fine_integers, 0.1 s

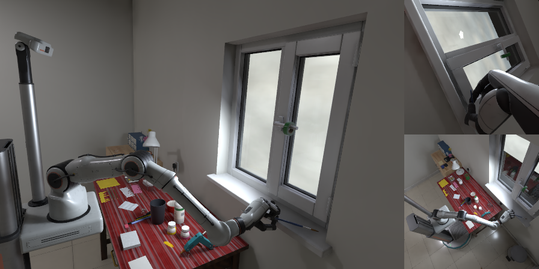R 835 -518 279, 84 -37 -39, 51 31 81, 0, tips 24 55 154, 27 76 156, 9 62 92, -14 58 82, -30 58 74. Camera 68 -1092 831, 51 83 -21, 85 -52 5
83486,-51757,27919,13454,14741,4245,0,2436,5549,15364,2676,7612,15637,925,6190,9247,-1418,5800,8243,-3047,5813,7443

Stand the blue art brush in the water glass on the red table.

83257,-50391,29924,13454,14778,4236,18,2536,5999,15164,2776,7013,15337,923,6241,9022,-1409,5951,7993,-3037,5900,7242
